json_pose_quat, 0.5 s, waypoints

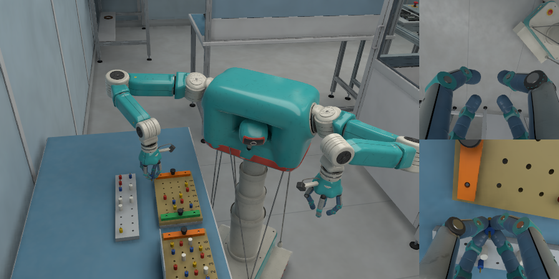R 371 -291 75, 0 0 -100, 100 9 0, 8, tips 0 -10 123, 11 0 123, 0 11 123, -10 0 123. L 418 353 243, 1 0 -100, 0 -100 0, 32, tips 0 22 123, 22 0 123, 0 -23 124, -23 0 123. Base. Camera 1323 415 1045, -74 -36 -56, -46 89 4
{"right": {"position": [0.371, -0.291, 0.075], "rotation": [0.002, -0.676, -0.737, 0.000], "gripper": 0.008, "thumb": [0.000, -0.010, 0.123], "index": [0.011, 0.000, 0.123], "middle": [0.000, 0.011, 0.123], "ring": [-0.010, 0.000, 0.123]}, "left": {"position": [0.418, 0.353, 0.243], "rotation": [0.001, -1.000, -0.001, -0.004], "gripper": 0.032, "thumb": [0.000, 0.022, 0.123], "index": [0.022, 0.000, 0.123], "middle": [0.000, -0.023, 0.124], "ring": [-0.023, 0.000, 0.123]}, "base": [0.000, 0.000, 0.000]}

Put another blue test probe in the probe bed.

{"right": {"position": [0.336, -0.195, 0.073], "gripper": 0.000, "thumb": [0.000, -0.007, 0.121], "index": [0.006, 0.000, 0.120], "middle": [0.000, 0.005, 0.120], "ring": [-0.005, 0.000, 0.120]}, "left": {"position": [0.419, 0.353, 0.243], "rotation": [-0.003, -1.000, -0.001, -0.001], "thumb": [0.000, 0.023, 0.123], "middle": [0.000, -0.023, 0.123]}}
